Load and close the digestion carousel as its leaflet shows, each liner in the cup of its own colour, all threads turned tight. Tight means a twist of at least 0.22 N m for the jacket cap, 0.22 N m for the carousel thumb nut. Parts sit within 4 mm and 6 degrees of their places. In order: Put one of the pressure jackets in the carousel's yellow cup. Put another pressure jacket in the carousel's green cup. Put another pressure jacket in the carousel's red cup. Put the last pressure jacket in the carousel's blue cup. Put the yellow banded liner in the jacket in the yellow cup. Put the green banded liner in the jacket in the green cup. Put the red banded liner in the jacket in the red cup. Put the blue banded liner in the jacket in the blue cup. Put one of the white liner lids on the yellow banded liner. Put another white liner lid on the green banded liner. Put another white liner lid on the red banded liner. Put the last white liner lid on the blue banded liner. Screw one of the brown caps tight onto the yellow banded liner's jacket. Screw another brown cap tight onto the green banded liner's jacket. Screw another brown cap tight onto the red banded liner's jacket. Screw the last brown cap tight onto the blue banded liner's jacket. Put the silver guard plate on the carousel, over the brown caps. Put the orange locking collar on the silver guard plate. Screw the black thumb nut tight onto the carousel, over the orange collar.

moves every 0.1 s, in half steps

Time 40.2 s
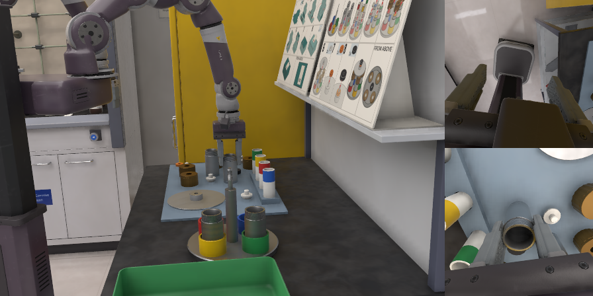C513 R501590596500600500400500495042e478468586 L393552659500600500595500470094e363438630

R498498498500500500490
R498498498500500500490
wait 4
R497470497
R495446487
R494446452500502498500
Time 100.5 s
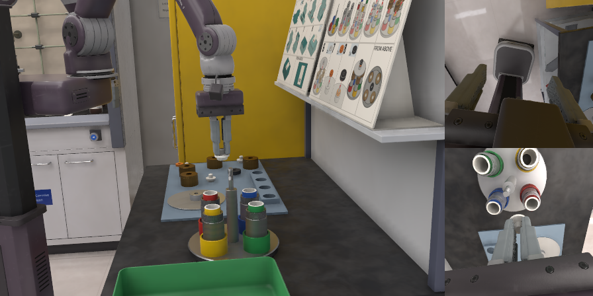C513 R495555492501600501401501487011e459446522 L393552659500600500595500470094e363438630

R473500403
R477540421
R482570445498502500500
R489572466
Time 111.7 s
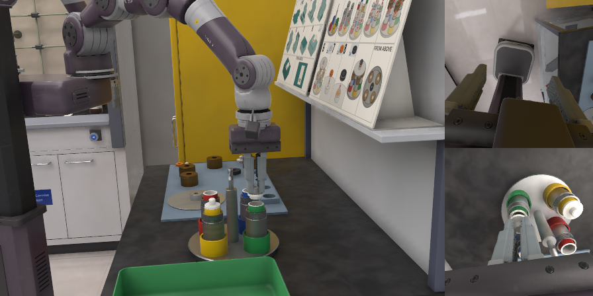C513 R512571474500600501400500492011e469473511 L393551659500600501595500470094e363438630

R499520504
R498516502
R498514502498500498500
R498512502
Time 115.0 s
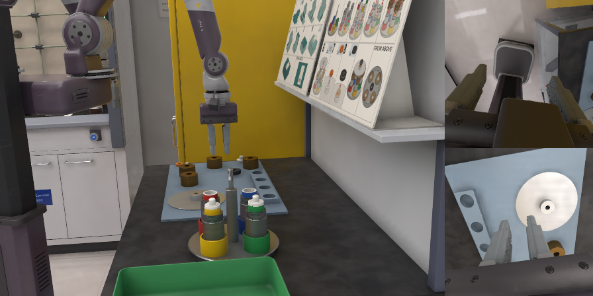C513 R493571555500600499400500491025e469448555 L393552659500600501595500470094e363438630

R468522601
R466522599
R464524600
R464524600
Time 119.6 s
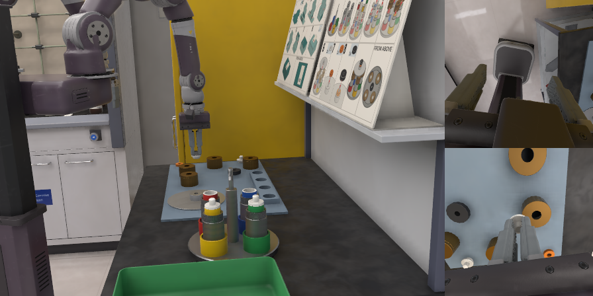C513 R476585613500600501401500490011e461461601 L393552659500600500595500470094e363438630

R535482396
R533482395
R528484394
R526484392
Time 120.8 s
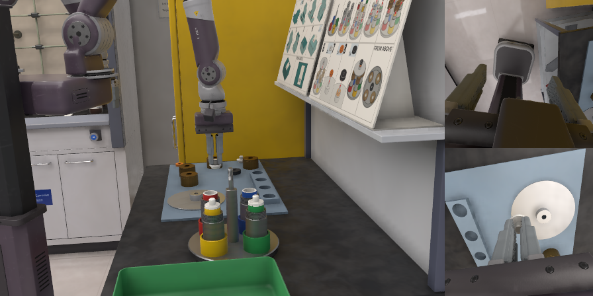C513 R491575545500600500400500491011e470452548 L393552659500600500595500470094e363438630

R499484390
R497484390
R495484389
R491484390500500500500
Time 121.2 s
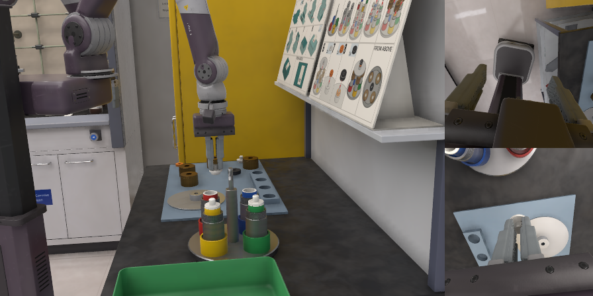C513 R491572521500600500400500491011e466451533 L393552659500600500595500470094e363438630

R487484390
R485486393498502500500
R487490409
R488494433
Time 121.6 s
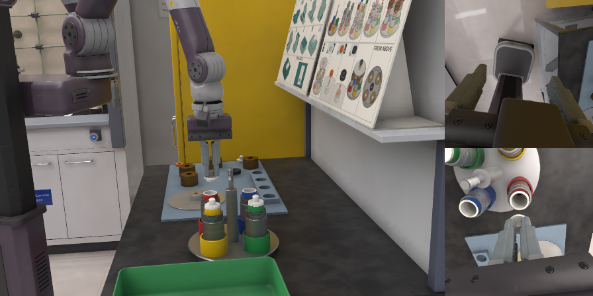C513 R489570501500600501400500492011e461453521 L393552659500600501595500470094e363438630

R492496463
hold
hold
hold
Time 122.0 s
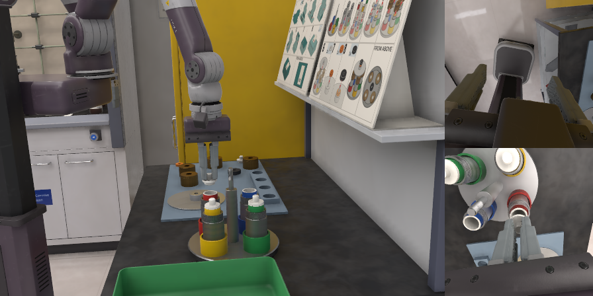C513 R488569494500600500400500492011e460453518 L393552659500600501595500470094e363438630

hold
R498512500
R500524500
R500524500
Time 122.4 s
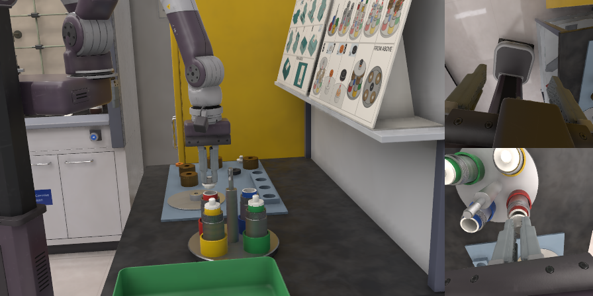C513 R488571494500600500400500492011e461456518 L393552659500600501595500470094e363438630

R500516500
R496514501
R496514501
hold
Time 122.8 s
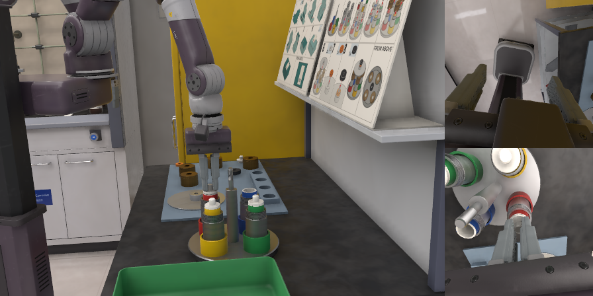C513 R488576494500600500400500492011e462459517 L393552659500600501595500470094e363438630

hold
hold
hold
R498500502500500500514
hold
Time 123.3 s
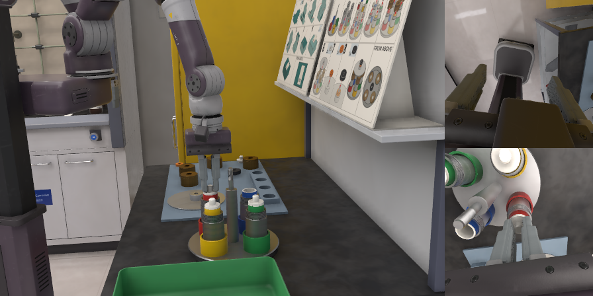C513 R489576494500600500400500492025e462459517 L393552659500600501595500470094e363438630

R498500500
hold
R498494500
R499472506
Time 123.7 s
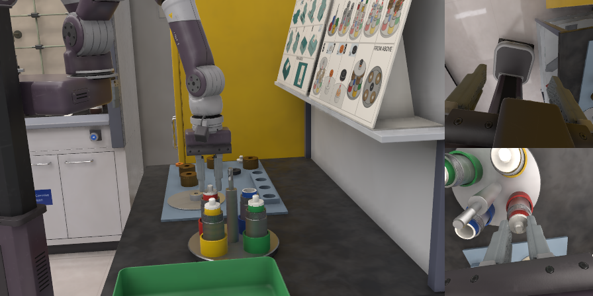C513 R489576495500600500400500492025e462459517 L393552659500600501595500470094e363438630

R502454518
R505466552
R511490588
R514506603
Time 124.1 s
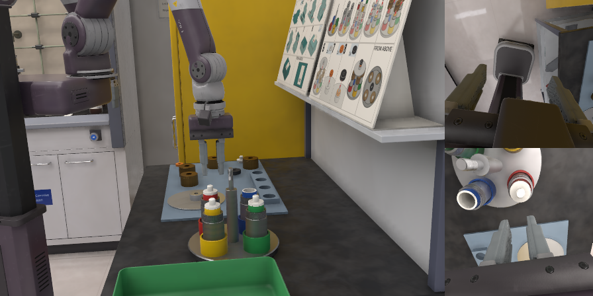C513 R491570508500600499400500492025e463452524 L393551659500600501595500470094e363438630

R513512608
R513514608
R512512606502502500500
R512512604
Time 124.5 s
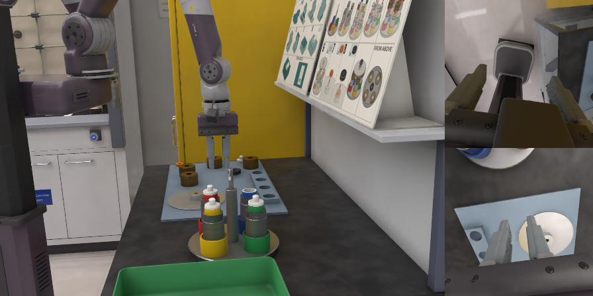C513 R494574531500600499400500493025e469452538 L393552659500600501595500470094e363438630

R512514606
R515514607
R515514607
R514514605
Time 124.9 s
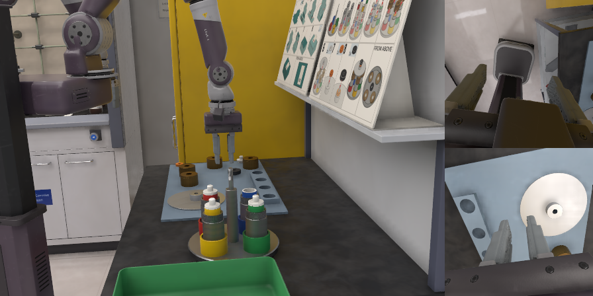C513 R497577551500600499400500493025e473454554 L393552659500600501595500470094e363438630

R512514604
R512514606
R514514605502502500500
R514514605
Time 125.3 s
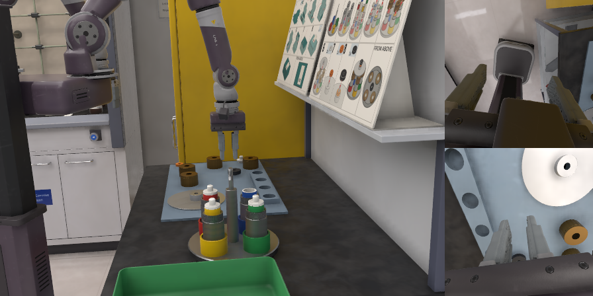C513 R501580577500600499400500494025e476458570 L393552659500600501595500470094e363438630

R514514605
R514514605
R514514605
R514514605
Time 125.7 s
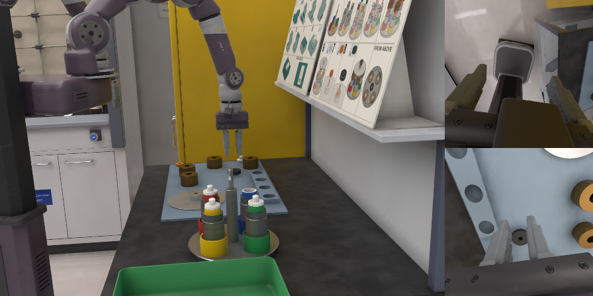C513 R504584600500600499400500494025e475464586 L393552659500600501595500470094e363438630

R514514605
R514514605
R514514605
R515514607502502500500
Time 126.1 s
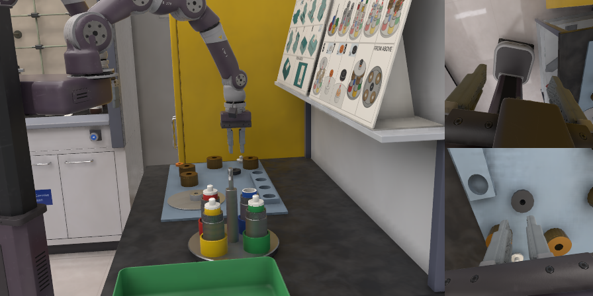C513 R507587623500600499400499494025e474472599 L393552659500600501595500470094e363438630

R515514607
R514514605
R513514601
R512512585
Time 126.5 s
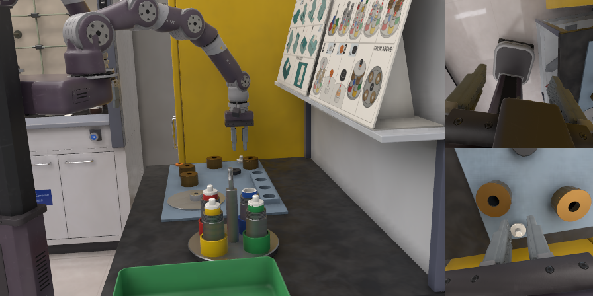C513 R511590645499600499400499495025e471486610 L393552660500600501595500470094e363438630

R507508564
R503504534
hold
hold
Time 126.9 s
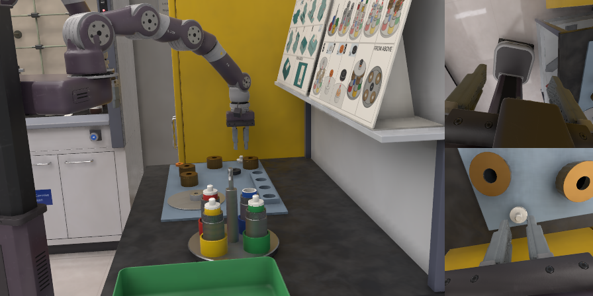C513 R512591651499600500400499495025e470493613 L393552659500600501595500470094e363438630

hold
R498516500
R498534502500500498500
R498542500
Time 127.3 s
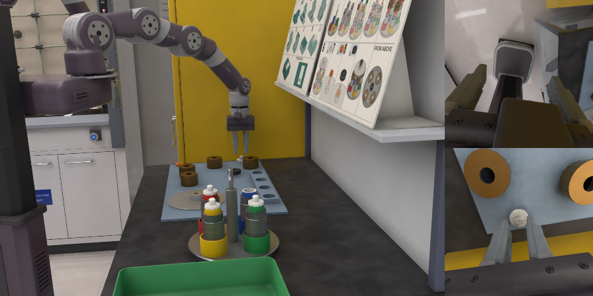C513 R512596652500600500400500495025e470498613 L393552659500600500595500470094e363438630

R498536498
R497520497
hold
hold
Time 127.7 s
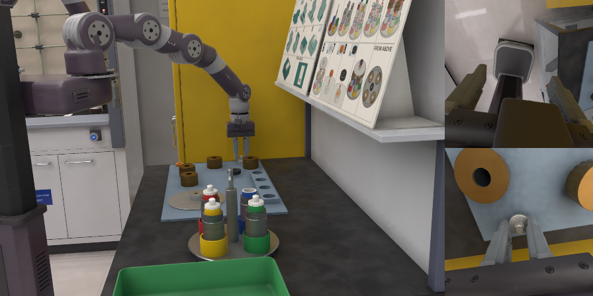C513 R512600651500600500400500495025e470503613 L393552659500600501595500470094e363438630

R498496498500502500475
hold
hold
hold
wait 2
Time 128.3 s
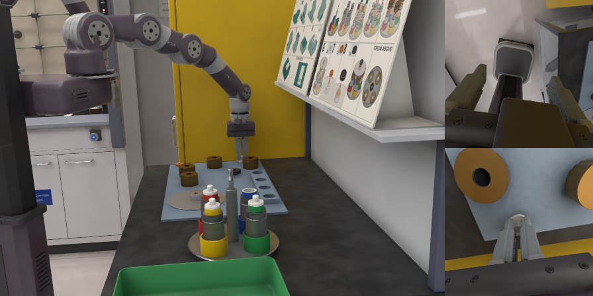C513 R512600651500600500400500495011e470504613 L393552659500600500595500470094e363438630

R498472498
R498446490
R496434460
R495440427
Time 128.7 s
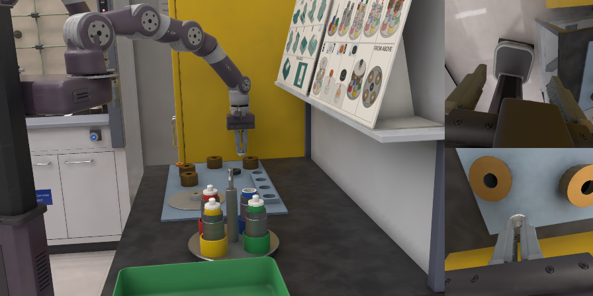C513 R512592648501600500400501495011e471491612 L393552660500600500595500470094e363438630

R494456405
R495472393
R495482391
R495484391
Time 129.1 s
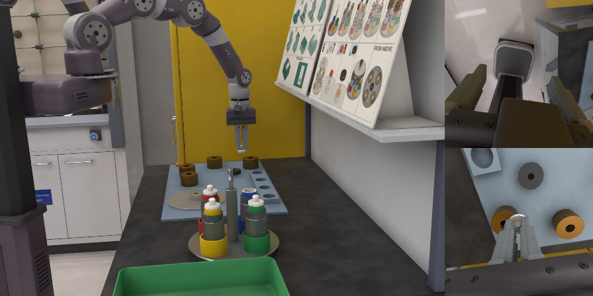C513 R512586627500600501400500495011e474475601 L393552659500600500595500470094e363438630

R495484391
R495482391
R495482391500500500500
R495484389
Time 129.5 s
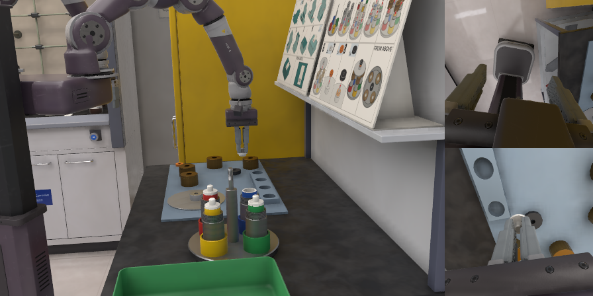C513 R511582604501600501400501495011e477467588 L393552659500600500595500470094e363438630

R495484391
R497484390
R497484390
R495484391
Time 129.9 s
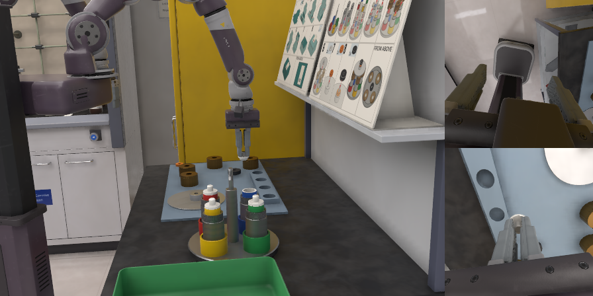C513 R511580580501600501400501495011e478461573 L393552659500600500595500470094e363438630

R495484391
R497484390
R497484392
R497484392
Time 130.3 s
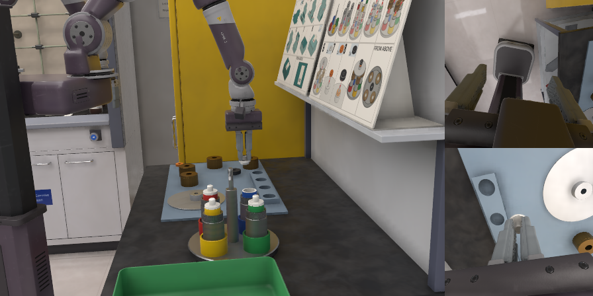C513 R511577557500600501400501495011e477458558 L393552659500600500595500470094e363438630

R495484391
R495484391498502500500
R497486390
R497486390
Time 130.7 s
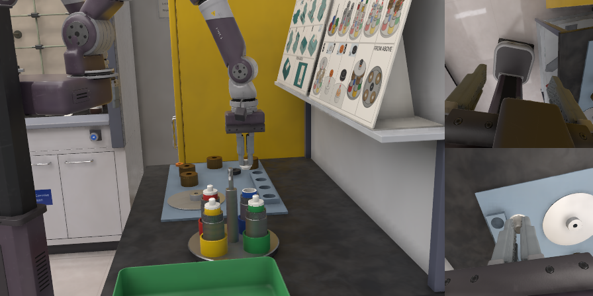C513 R510574534500600501400500496011e475457543 L393552659500600500595500470094e363438630

R497484390
R495484391
R497486390
R498488394
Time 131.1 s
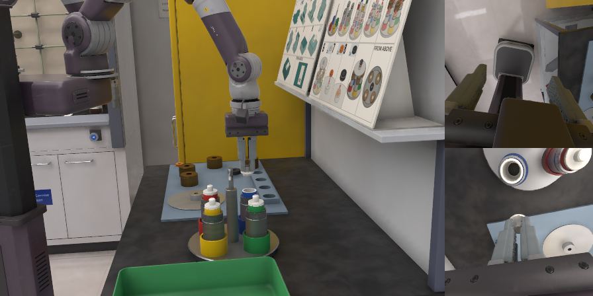C513 R510571511500600501400500496011e472459529 L393552659500600500595500470094e363438630

R497490411
R496494433
R496496464
R497496488
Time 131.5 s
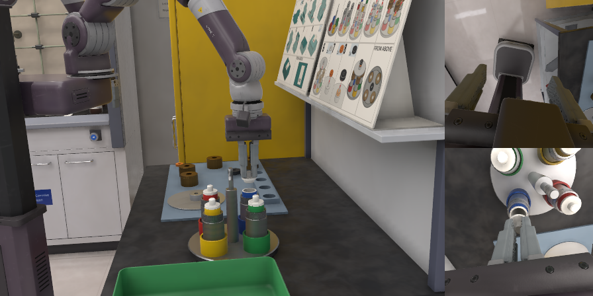C513 R510570496500600500400500496011e470461522 L393551659500600501595500470094e363438630

hold
R498498500
R498500500
R498510500
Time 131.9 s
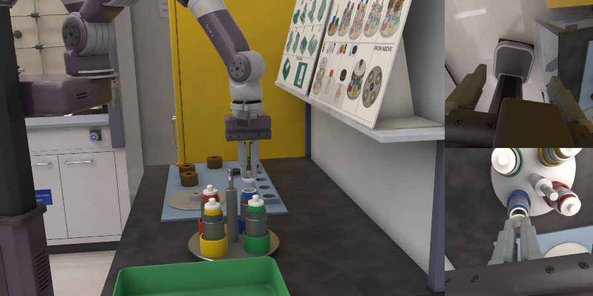C513 R510570496500600500400500496011e470461522 L393552659500600501595500470094e363438630

R498520500
R500522500
R500516500
R498514500
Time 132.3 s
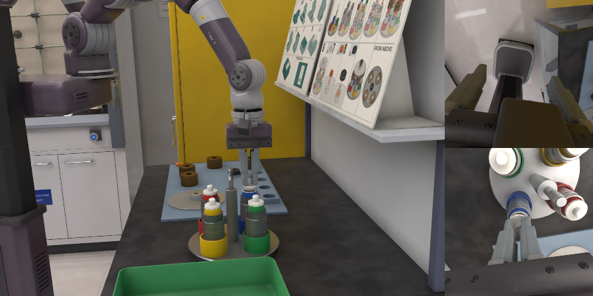C513 R510574496500600500400500496011e471465521 L393552659500600501595500470094e363438630

R496512501
R496506501
hold
hold
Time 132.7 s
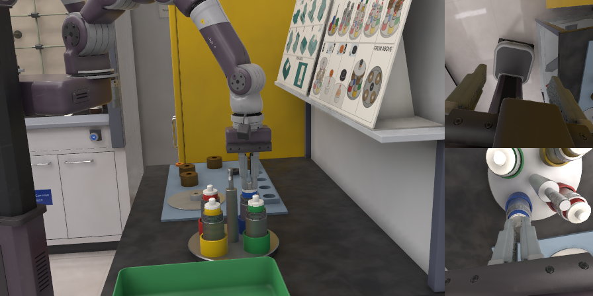C513 R510576496500600500400500496011e472466521 L393552659500600501595500470094e363438630

R498498500500500500514
hold
hold
hold
